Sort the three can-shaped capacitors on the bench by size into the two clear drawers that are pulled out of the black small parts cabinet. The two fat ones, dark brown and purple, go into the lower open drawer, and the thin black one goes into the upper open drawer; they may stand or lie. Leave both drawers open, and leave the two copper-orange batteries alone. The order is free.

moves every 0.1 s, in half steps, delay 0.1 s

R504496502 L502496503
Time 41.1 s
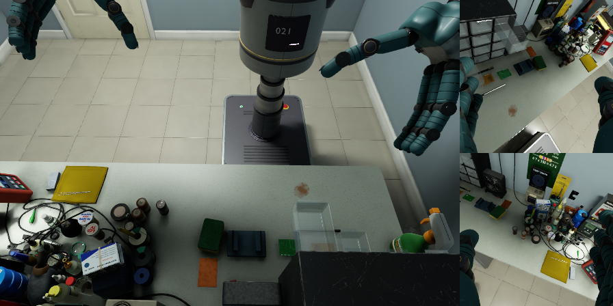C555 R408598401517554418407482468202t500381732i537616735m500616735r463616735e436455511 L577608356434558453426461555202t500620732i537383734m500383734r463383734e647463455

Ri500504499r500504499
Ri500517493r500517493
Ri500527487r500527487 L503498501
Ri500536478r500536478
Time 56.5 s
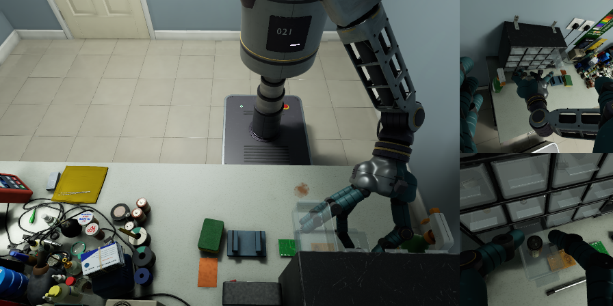C555 R586681303473558423406501534041t500464732i537658712m500533735r463658712e540549409 L635578350452558434413461529202t500620732i537383734m500383734r463383734e653450486

R444484555501522481500
R434496566500528477500i500501499
R425502566499530478500
R427504561499532478500
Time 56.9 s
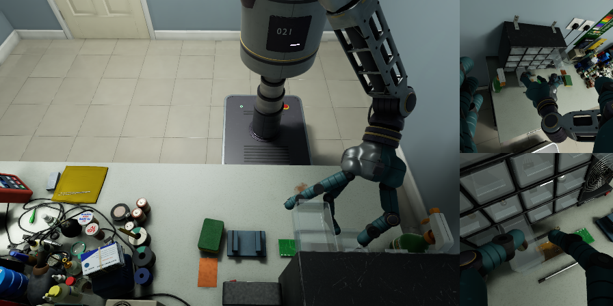C555 R574679315471562427413515548040t500464732i537664707m500533735r463665706e529542407 L635578350452558434413461529202t500620732i537383734m500383734r463383734e653450485

R425504555500532477500
R427504549500532477500e432500491
R425504541500532477500e429500493
R426506536500532477500
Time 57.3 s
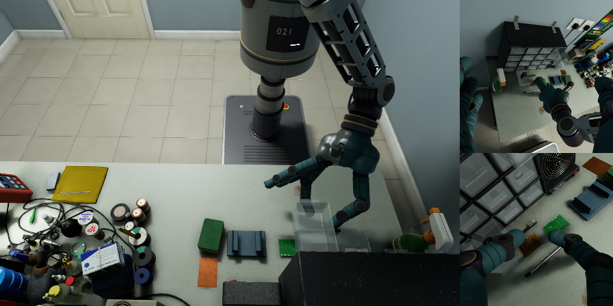C555 R559680326467567433430530564040t500464732i537664707m500533735r463665706e514539405 L635578350452558434413461529202t500620732i537383734m500383734r463383734e653450485

R425502530500532477500
R427502526499530475500
R427500521499530475500
R426500520500530477500
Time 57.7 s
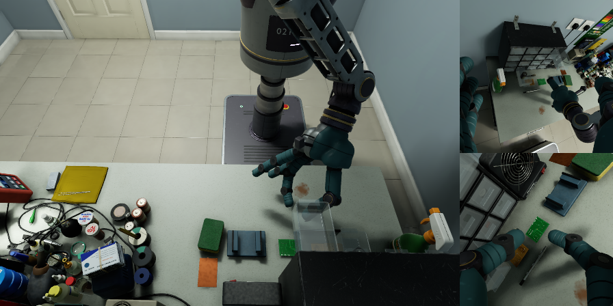C555 R544682332467572440452542577040t500464732i537664707m500533735r463664706e498537405 L635578350452558434413461529202t500620732i537383734m500383734r463383734e653450485

R428498516500530477500
R426500515500530477500
R426498513499530475500
R427498514499530475500
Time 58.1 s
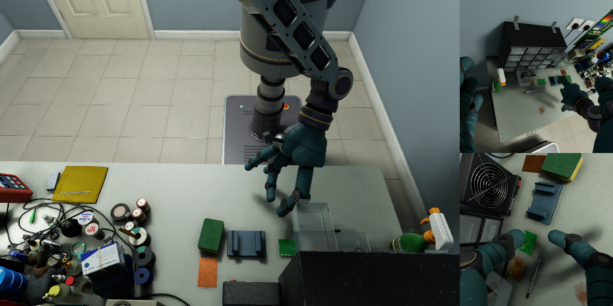C555 R529682335468578447478549585040t500464732i537664707m500533735r463664706e480535408 L635578350452558434413461529202t500620732i537383734m500383734r463383734e653450485

R425498511499530475500e415504521
R427500510499528475500e411506526
R423498507498528476500
R424498509499528475500
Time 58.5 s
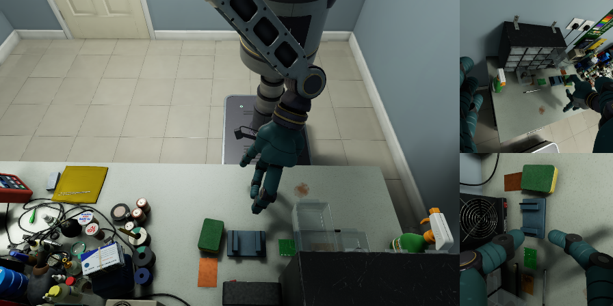C555 R515683337472583452506551586040t500464732i537664707m500533735r463664706e462534413 L635578350452558434413461529202t500620732i537383734m500383734r463383734e653450485

R426498508499528475500
R425498506499528475500
R425500506498528476500
R424498505498528476500
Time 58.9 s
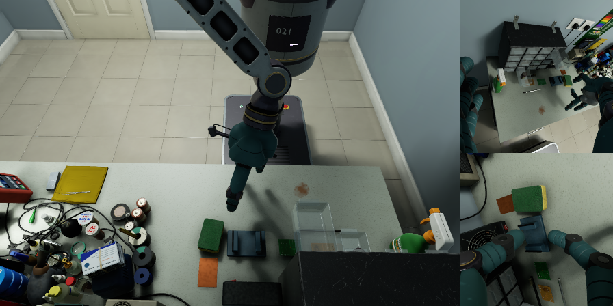C555 R499683339478588457533548581040t500464732i537664707m500533735r463664706e445533422 L635578350452558434413461529202t500620732i537383734m500383734r463383734e653450485

R423498503499528475500
R420498502499530475500e429510548
R422500501499530475500
R421500499498528476500
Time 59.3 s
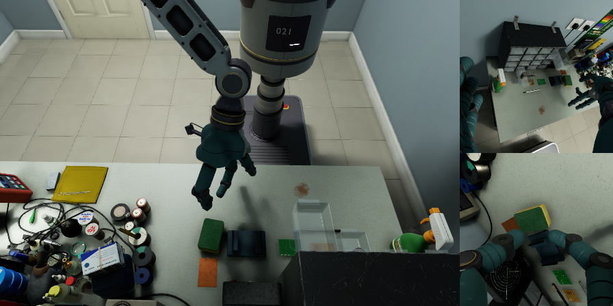C555 R484684339486591461559540571040t500464732i537664707m500533735r463664706e430534432 L635577350452558434413461529202t500620732i537383734m500383734r463383734e653450485

R419498496498528476500
R416500495498528476500
R417500492498528476500
R413502490497528474500e448524551
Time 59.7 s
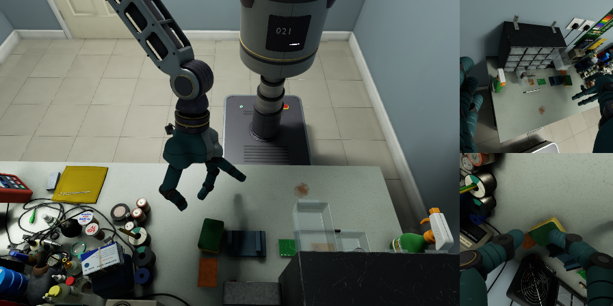C555 R467684338494592462578528556040t500464732i537664707m500533735r463664706e419535442 L635577350452558434413461529202t500620732i537383734m500383734r463383734e653450485

R411502487497528474500e452530549
R404504482498528476500e457536546
R399504477496528477500
R394510476497526479500
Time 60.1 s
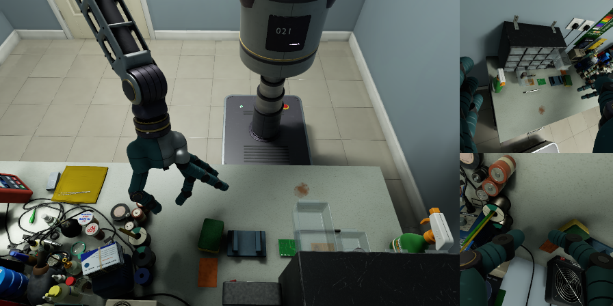C555 R448685334503592462592512537040t500464732i537664707m500533735r463664706e409541452 L635577350452558434413461529202t500620732i537383734m500383734r463383734e653450485

R393512474496524481500
R401518472496518486500
R413526477496512493500
R441530486
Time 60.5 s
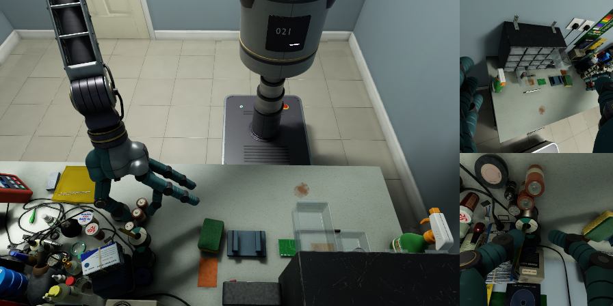C555 R427689328510591461597499523040t500464732i537664707m500533735r463664706e404554458 L634577350452558434413461529202t500620732i537383734m500383734r463383734e653450485

R468528493
R492516498
hold
R504494502
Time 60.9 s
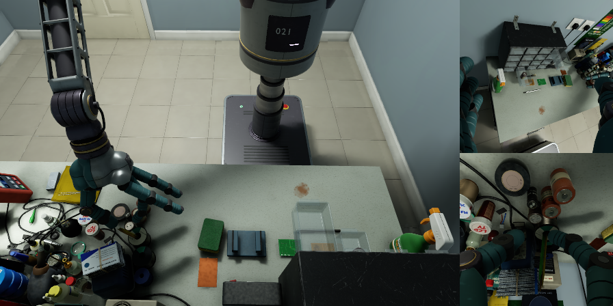C555 R420694327510591459598499522040t500464732i537664707m500533735r463664707e404558458 L634577350452558434413461529202t500620732i537383734m500383734r463383734e653450485

hold
R501498502
R501512502
R500526504
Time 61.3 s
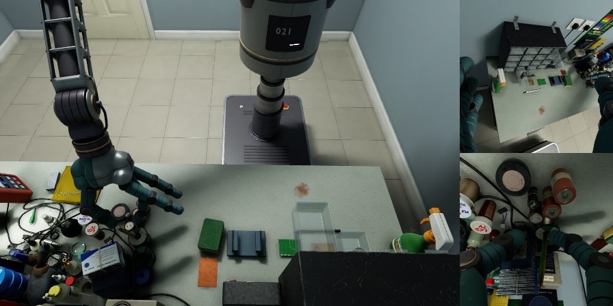C555 R420695327509591459598500522040t500464732i537664707m500533735r463664707e405559458 L634577350452558434413461529202t500620732i537383734m500383734r463383734e653450485

R500536504e507538496
R501534502498500501500e507538496
R501526502
R502522503
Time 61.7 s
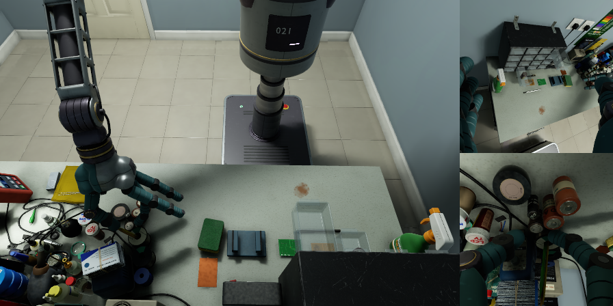C555 R420702327509591459598500522040t500464732i537664707m500533735r463664707e405565457 L634577350452558434413461529202t500620732i537383734m500383734r463383734e653450485

R501514502498500501500
R502510503
R502506503
hold
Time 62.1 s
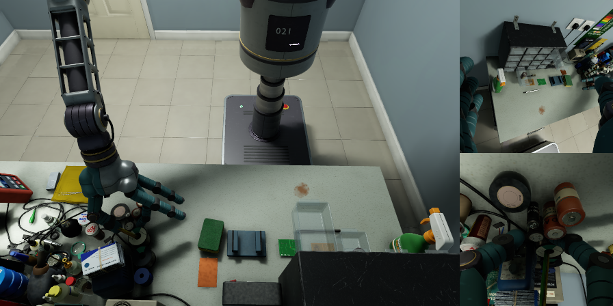C555 R420706327509591459598500522040t500464732i537664707m500533735r463664707e406567457 L634577350452558434413461529202t500620732i537383734m500383734r463383734e653450485

hold
hold
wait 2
R504494502
R505494501
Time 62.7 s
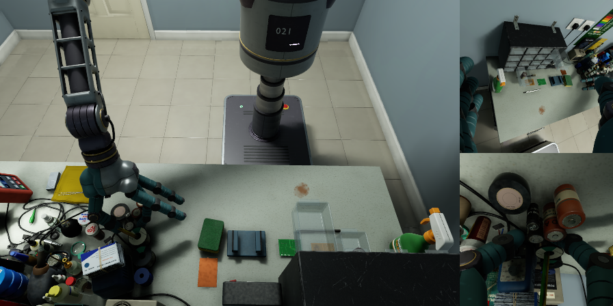C555 R420706327509591459598500522040t500464732i537664707m500533735r463664707e406567457 L634577350452558434413461529202t500620732i537383734m500383734r463383734e653450485

hold
hold
hold
R499498503
R497500502
